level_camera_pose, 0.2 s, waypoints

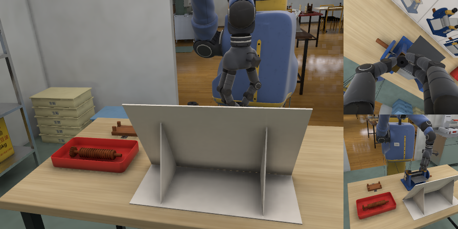R 194 319 854, 0 100 -1, -95 -1 -32, 18, tips 0 -20 176, 15 20 177, -15 21 177. Camera 492, -3 38 93, 100 7 0
R549580464500600499405499468018t500500500i500500500m500500500

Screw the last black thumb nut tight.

R548580463501600499400501497003t500522490i500483494m500482493
